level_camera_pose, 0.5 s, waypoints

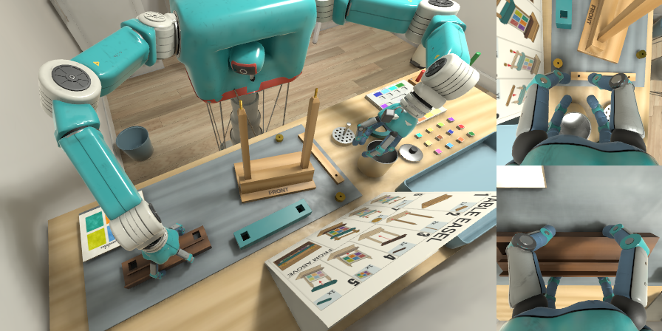R -213 623 144, 0 100 0, 95 0 -32, 87, tips 0 -52 123, 51 0 123, 0 49 123, -48 0 123. L 293 484 375, -49 86 -15, -85 -43 31, 39, tips 0 26 123, 26 0 123, 0 -26 123, -26 0 123. Base. Camera 646, -2 83 55, 100 2 0
R447656286500600500595500468087t500500500i500500500m500500500r500500500 L573621344451586485415457531039t500500500i500500500m500500500r500500500 B500500500

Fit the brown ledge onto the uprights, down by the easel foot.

R447648286500600500595500469072t500529495i457500489m501458487r541500487
